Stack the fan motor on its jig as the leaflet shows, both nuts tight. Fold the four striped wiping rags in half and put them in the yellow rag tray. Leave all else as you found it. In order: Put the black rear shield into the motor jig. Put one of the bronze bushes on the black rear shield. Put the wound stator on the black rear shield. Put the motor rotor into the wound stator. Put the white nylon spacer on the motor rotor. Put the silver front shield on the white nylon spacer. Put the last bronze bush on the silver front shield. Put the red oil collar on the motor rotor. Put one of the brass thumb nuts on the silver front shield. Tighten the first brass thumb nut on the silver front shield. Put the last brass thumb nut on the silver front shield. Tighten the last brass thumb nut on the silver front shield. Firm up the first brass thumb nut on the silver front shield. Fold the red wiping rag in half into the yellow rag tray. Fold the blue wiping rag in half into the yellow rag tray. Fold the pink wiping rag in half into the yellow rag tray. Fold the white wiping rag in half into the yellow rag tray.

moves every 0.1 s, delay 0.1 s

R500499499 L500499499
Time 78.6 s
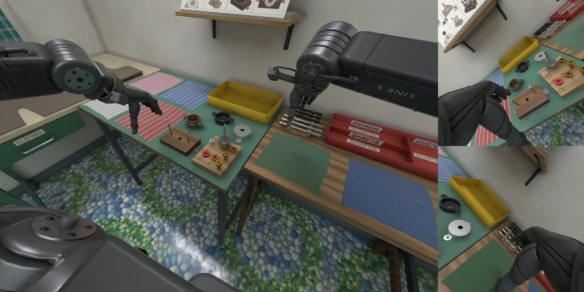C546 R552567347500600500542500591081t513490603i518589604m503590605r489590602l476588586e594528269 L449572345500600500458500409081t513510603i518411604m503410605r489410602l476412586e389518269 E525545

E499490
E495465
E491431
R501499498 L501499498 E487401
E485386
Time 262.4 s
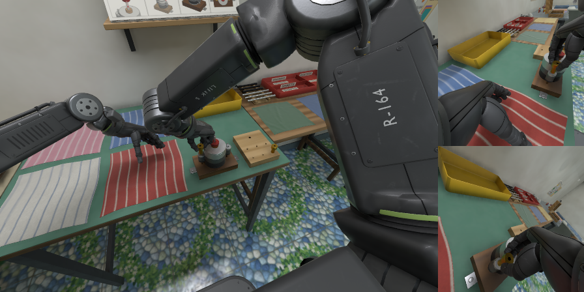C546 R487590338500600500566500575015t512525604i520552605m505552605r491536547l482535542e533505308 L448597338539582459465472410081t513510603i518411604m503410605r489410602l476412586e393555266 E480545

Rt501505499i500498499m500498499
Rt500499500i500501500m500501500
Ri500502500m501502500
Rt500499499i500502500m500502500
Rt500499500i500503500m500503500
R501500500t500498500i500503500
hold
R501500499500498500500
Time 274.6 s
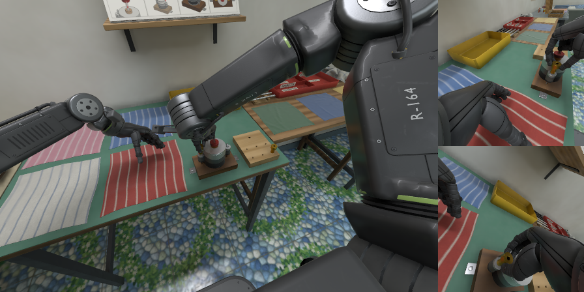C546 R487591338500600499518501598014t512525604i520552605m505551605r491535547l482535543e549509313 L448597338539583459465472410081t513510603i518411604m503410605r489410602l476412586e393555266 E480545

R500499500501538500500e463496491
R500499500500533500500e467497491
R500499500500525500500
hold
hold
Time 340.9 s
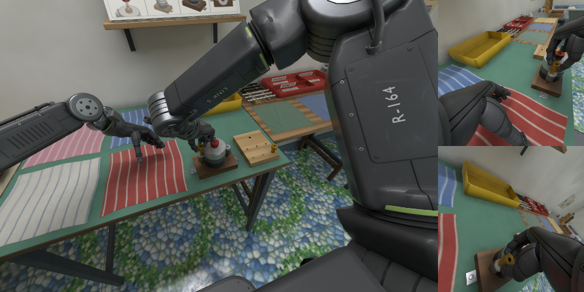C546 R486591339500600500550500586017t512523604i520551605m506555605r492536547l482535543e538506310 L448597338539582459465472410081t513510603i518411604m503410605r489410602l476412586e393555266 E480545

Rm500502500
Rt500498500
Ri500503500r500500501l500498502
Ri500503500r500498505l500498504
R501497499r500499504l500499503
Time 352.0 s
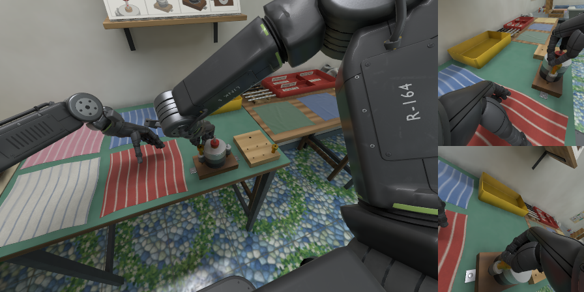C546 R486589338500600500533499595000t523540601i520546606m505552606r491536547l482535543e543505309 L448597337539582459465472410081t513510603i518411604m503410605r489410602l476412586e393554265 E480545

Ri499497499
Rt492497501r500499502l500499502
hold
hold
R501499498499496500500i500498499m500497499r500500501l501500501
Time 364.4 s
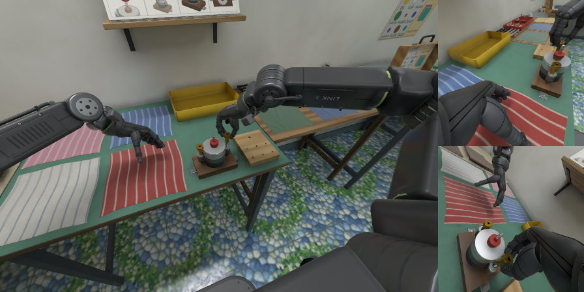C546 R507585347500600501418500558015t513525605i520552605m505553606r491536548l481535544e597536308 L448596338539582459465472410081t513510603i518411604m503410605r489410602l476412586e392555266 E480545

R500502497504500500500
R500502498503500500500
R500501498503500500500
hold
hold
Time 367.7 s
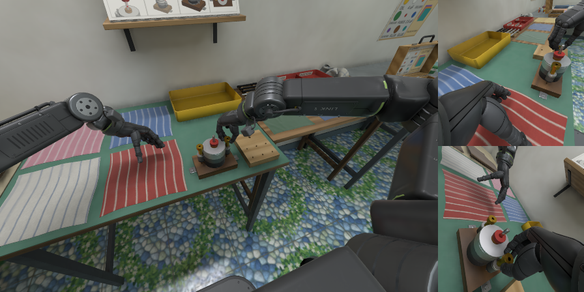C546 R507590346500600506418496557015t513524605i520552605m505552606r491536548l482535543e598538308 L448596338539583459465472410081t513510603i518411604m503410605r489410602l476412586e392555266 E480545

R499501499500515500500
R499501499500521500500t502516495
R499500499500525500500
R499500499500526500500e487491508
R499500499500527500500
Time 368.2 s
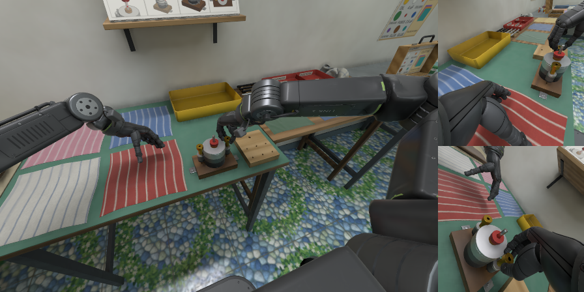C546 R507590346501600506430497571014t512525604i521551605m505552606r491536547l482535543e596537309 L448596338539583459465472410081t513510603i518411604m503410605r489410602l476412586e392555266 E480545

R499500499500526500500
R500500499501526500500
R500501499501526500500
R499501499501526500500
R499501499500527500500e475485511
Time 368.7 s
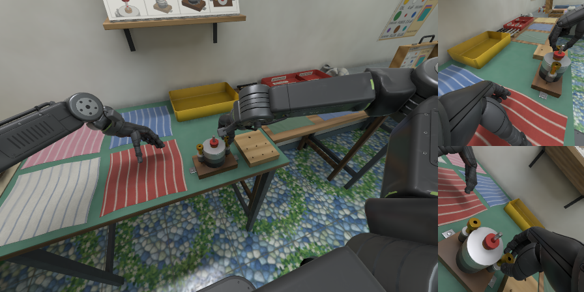C546 R507590346503600505458497591014t513525604i521551605m505552606r491536547l482535543e591534312 L448596338539583459465472410081t513510603i518411604m503410605r489410602l476412586e392555266 E480545

R499500499500527500500e472479509
R499500499500527500500e469474507
R499500499500526500500e468474505
R500500499500526499500e467474504
R500500499500527499500e466474503
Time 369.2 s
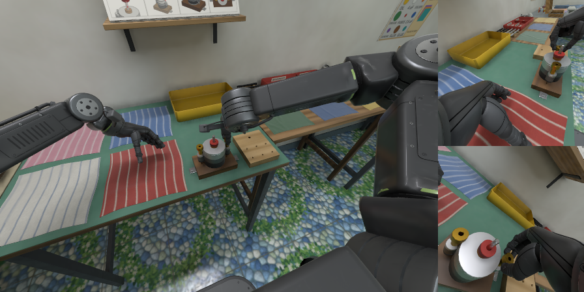C546 R507590346504600504492497600014t512525604i521551605m505552606r491536547l482535543e581527315 L448597338539583459465472410081t513510603i518411604m503410605r489410602l476412586e392555266 E480545

R500501499500527499500e463472500
R500500499500527500500e462471498
R500500499501527500500e461472496
R500500499501527500500e461474495
R500500499501526499500e461477494
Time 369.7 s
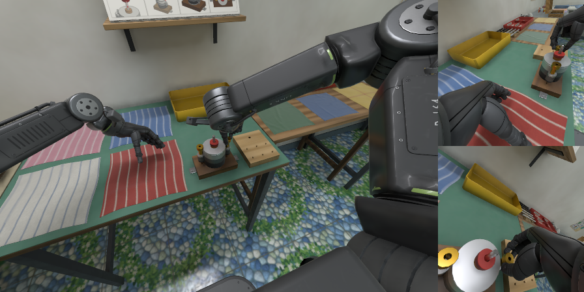C546 R507590346505600502527497596014t512525604i521552605m505552606r491536547l482535543e568516315 L448597338539583459465472410081t513510603i518411604m503410605r489410602l476412586e393555266 E480545

R500500499500526500500e462480493
R500500499500526500500e463483493
R500500499500527500500e464485493
R500500499500527500500e465488493
R500500499500525500500i498493498m500491496e468491493
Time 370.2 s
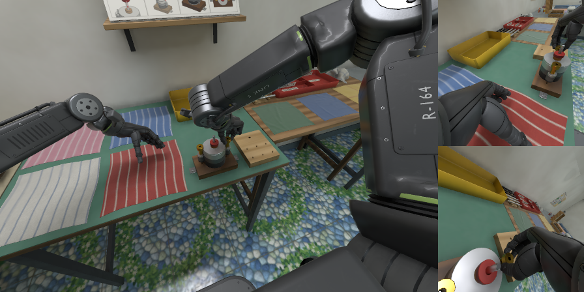C546 R508590346506600500558497581014t512526604i521552605m505552606r491536547l482535543e555508312 L448597338539582459465472410081t513510603i518411604m503410605r489410602l476412586e393555266 E480545

R500500499500519500500
hold
hold
hold
hold
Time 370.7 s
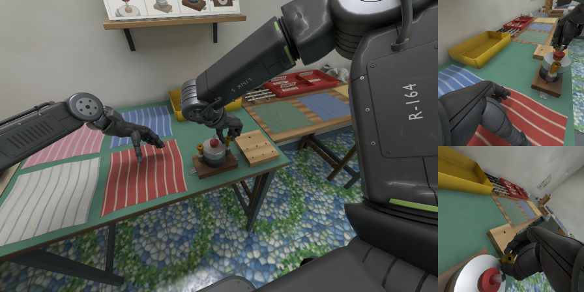C546 R508590346505600499575497566014t513526604i520552605m505552606r491536547l482535543e547505310 L448596338539582459465472410081t513510603i518411604m503410605r489410602l476412586e393555266 E480545

hold
Rt501508498i499496499m500495498
Rt499500500i500499500m500499500
Rt500499500i500501500m500501500
Rt500498500i500502500m500501500
Rt500498500i500502500m500502500
Rt500497500i500503500m500503500
Ri500503500
Rm500503500
Rm500502499r500499504l500498502
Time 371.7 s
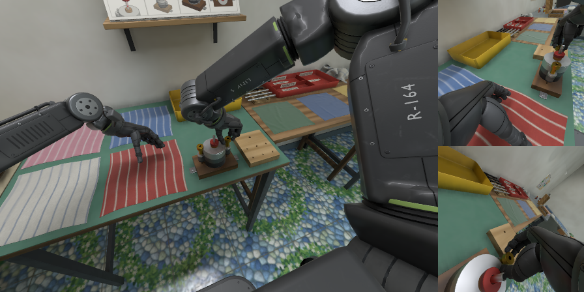C546 R507590346506600498576497565023t512521604i520557605m505557606r491536547l482535543e547505310 L448596338539582459465472410081t513510603i518411604m503410605r489410602l476412586e393555266 E480545

Rm500501499r500499503l500499504
R500500499500502500500r501497504
R501500499500505500500m501500500r501498503l500500502e492499499
R501500499500508500500r500499503l500500501e488498498
R501499500500510500500r500500502l500500501
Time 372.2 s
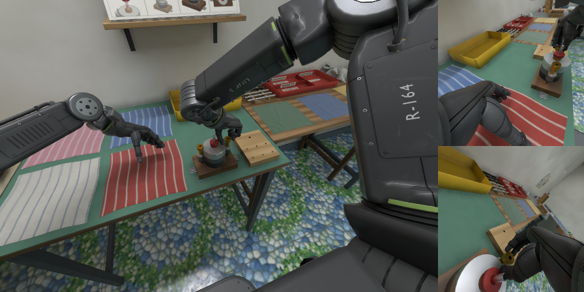C546 R507590346506600498577497563024t512521604i520558605m505558605r492533552l482533547e546505310 L448596338539582459465472410081t513510603i518411604m503410605r489410602l476412586e393555266 E480545

R500499500500511500500r500501503l501499502e486498498
R501499500500511500500r500500502l501499502
R501499500500511500500l501499502e486498497
R501500499500511500500
R500500499501511500500l500500501e486499497
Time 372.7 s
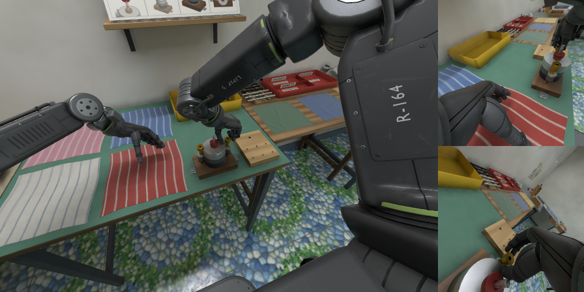C546 R508590346505600497586497552024t512521604i520558605m506558605r492533555l482532549e542504309 L448597338539582459465472410081t513510603i518411604m503410605r489410602l476412586e393555266 E480545

R501500498501510501500
R500500498501509501500
hold
hold
R501500499
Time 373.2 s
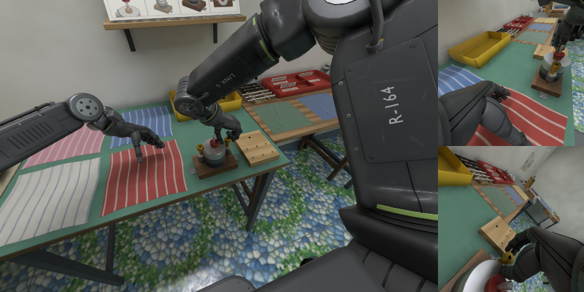C546 R507591346504600497591497541024t512521604i520558605m506558605r492533555l482532550e539504308 L448597338539582459465472410081t513510603i518411604m503410605r489410602l476412586e393555266 E480545

Rt501500500
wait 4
R502501500
hold
hold
hold
R501501499500492500500
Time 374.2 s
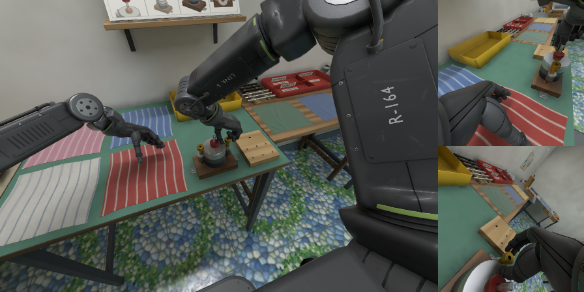C546 R508591346504600497591497541025t513520604i520558605m506558605r492533555l482532550e539504309 L448597338539582459465472410081t513510603i518411604m503410605r489410602l476412586e393555266 E480545

R501501500500484500500e505495496
R502501499500477500500
R502501500500474501500
R502501499500473501500
R502500499500473501500
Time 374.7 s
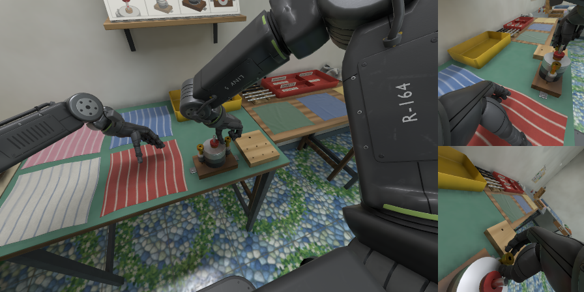C546 R508591347504600498580498560024t514521604i520558605m506558605r492533555l482532550e542502307 L448597338539582459465472410081t513510603i518411604m503410605r489410602l476412586e393555266 E480545

R502500499500472501500t498500501
R502500499500472501500
R502500499500472501500t497499501e526502502
R501501499500473501500t497499500e532508506
R501501499500473501500e536513509
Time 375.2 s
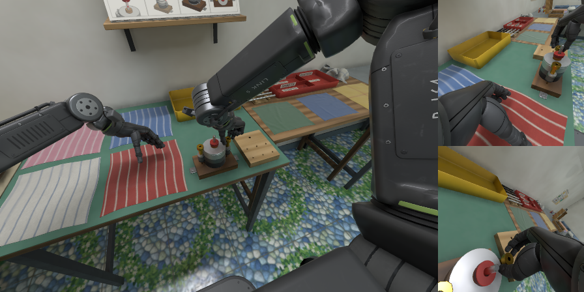C546 R508590347503600499553499585024t514522605i520558605m506558605r492533555l482532550e550500306 L448597338539582459465472410081t513510603i518411604m503410605r489410602l476412586e393555266 E480545

R501501500500473501500e540519511
R501501499500473501500t498499500e544525512
R501501499501473501500e543526510
R501500499501473501500t498499500e543529509
R501500499500472501500t500500499e543532508
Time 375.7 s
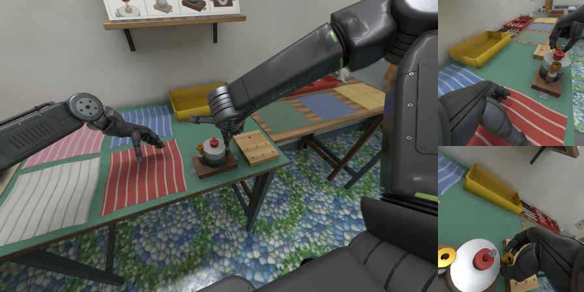C546 R508591347502600500520500598024t512521605i520558605m506558605r492533555l482532550e565507309 L448596338539582459465472410081t513510603i518411604m503410605r489410602l476412586e393555266 E480545

R500499499500472501500e544536507
R501499499500473501500t501500500e542540506
R501499500500473501500e540540503
R501499500500473502500e536540501
R501499500500473501500e532535498
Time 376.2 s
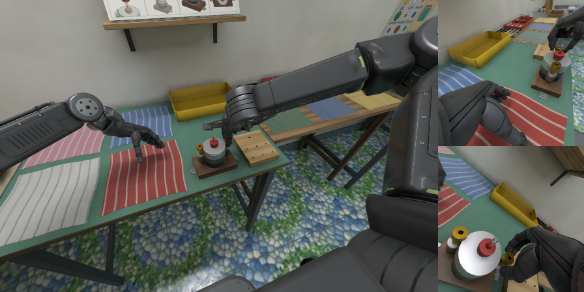C546 R508591346501600500483500599025t512521605i520558605m506558605r492533555l482532550e581520312 L448597338539583459465472410081t513510603i518411604m503410605r489410602l476412586e392555266 E480545

R501500499500474501500
R501500499500474501500
R500499499500473501500
R500499499500473501500
R500499499500473501500
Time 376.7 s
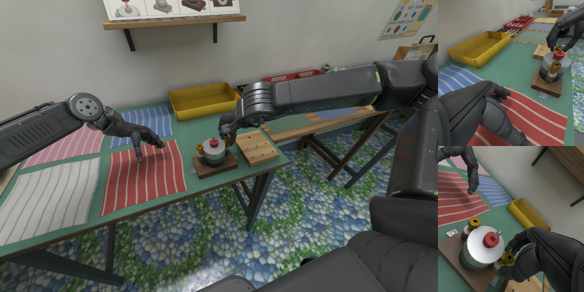C546 R508591347500600500449500586025t512521605i520558605m506558605r492533555l482532550e592530310 L448596338539582459465472410081t513510603i518411604m503410605r489410602l476412586e392555266 E480545

R500499499500473500500
R500499499500473500500
R499499498500473500500
R499499498500474501500
R498499497500481501500i501500500
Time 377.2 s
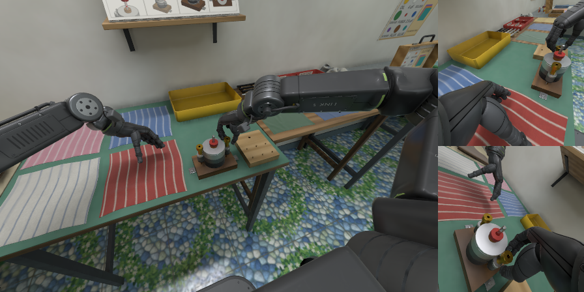C546 R508591347500600499422501563024t512521605i519557605m506558605r492533555l482532550e596533308 L448596338539582459465472410081t513510603i518411604m503410605r489410602l476412586e392555265 E480545

hold
R499500498501495500500
R500500499
hold
hold
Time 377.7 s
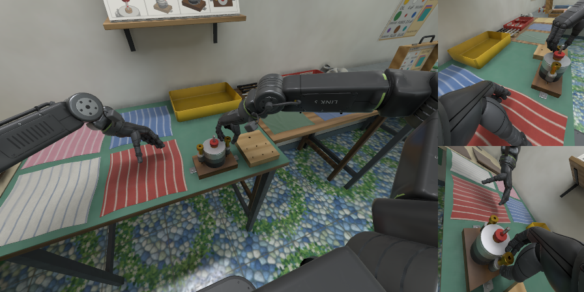C546 R508591347500600500415500552024t512521605i520557605m506558605r492533555l482532550e597535308 L448596338539583459465472410081t513510603i518411604m503410605r489410602l476412586e392555266 E480545

Rt501504500i500497500m500497500
R499499498t501506500i500495500m500495500
Rm500495500
Rt500503500i500495500m500494500
Ri500499499m500499499
Rt501509497i499496498m499496498r500501499
Rt502516495i498493498m499494497r500500498l500500498
Rt502520493i498491498m499492497r500500497l501500498
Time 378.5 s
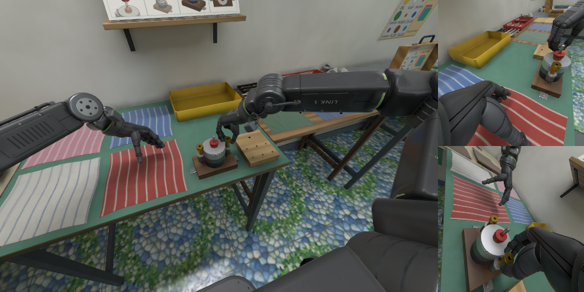C546 R508591346500600500415500552016t512525605i520554605m505554605r492534555l482532550e597535308 L448596338539582459465472410081t513510603i518411604m503410605r489410602l476412586e392555266 E480545

hold
Ri499490497m500492497r500500498l501501498
R499499499t503518494r500500498
R498499498t503513496i499493498m500495498r500500498l500500498
Rr500500498l500500498
Rt503514496r500500498
Rt503517495i499493498m500494498r500500498l500500498
Rt503518494i499492497m500493497r500501498l500501498
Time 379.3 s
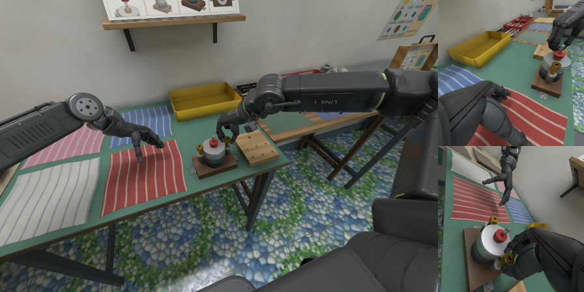C546 R507590346500600500415500552015t512525605i520553605m504553605r492533550l482533545e597535308 L448596338539583459465472410081t513510603i518411604m503410605r489410602l476412586e392555266 E480545

Rt503519493
Ri498492497
Rr500501499l500501499
hold
R499499499500504500500e497495501
R499498499500510500500e496493501
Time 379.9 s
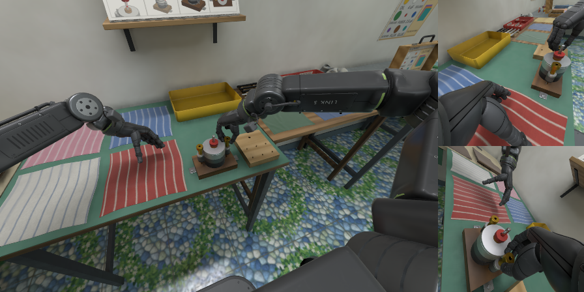C546 R507591346500600500415500552015t513525604i520552605m504553605r492535548l482535543e597535308 L448596338539583459465472410081t513510603i518411604m503410605r489410602l476412586e392555266 E480545

R499498499500519500500t502519494r499501499
R499499499500528500500e493499505
R499499499500534500500
R499499499500537500500
R499498500500539500500
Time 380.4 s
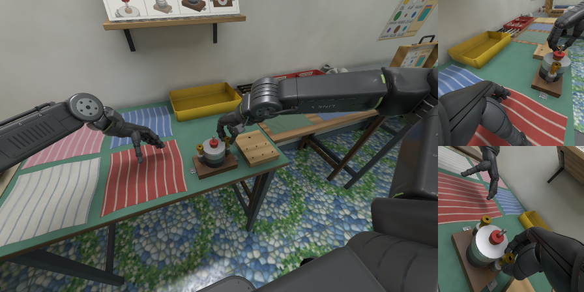C546 R507591346500600499434501575014t511526604i520552605m504553605r491536547l482535543e595533309 L448597338539583459465472410081t513510603i518411604m503410605r489410602l476412586e392555266 E480545

R499499500501539500500
R499499500501540500500e472484513
R500499500501540500500
R500499499501540500500e464476511
R500499499501539499500e459470508
